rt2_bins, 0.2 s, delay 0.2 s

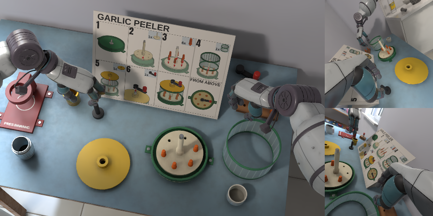R 642 -403 137, -1 4 -100, 68 73 2, 26, tips 22 35 153, 30 81 155, 6 81 154. L 594 66 154, 0 -1 -100, -7 100 -1, 32, tips 22 -32 153, 30 -84 154, 6 -85 154. Camera 33 -260 1387, 42 7 -91, 16 -99 0

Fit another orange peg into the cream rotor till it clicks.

0 157 97 128 126 128 118 199 128 128 128 128 128 128 128 128 128 128 128 128 128 128 128 186 128 128 128 128 128 128 128 128 128
